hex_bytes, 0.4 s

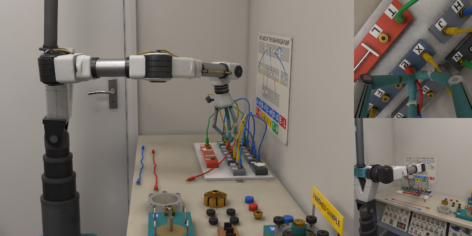R 216 505 1901, 16 99 4, 95 -17 25, 0, tips 0 -2 195, 6 4 200, -7 3 200. Base. Camera 583, 0 21 98, 100 0 0

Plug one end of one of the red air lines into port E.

7FD7FB817800800800FFF80080E7FC8008008008008008008047FF800
